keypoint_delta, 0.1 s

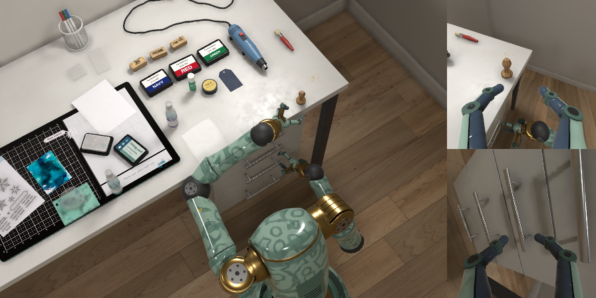R 119 1851 938, -62 52 60, -16 -82 55, 30, tips 0 -21 96, 0 20 97. L 144 1486 913, 58 44 68, 78 -8 -62, 41, tips 0 26 97, 0 -26 97. Camera 2324, -4 88 47, 100 5 0

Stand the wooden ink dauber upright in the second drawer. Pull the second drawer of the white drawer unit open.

R485507502512504507505511498t500500500i500500500 L511512533490507510478500509t500501500i500500500
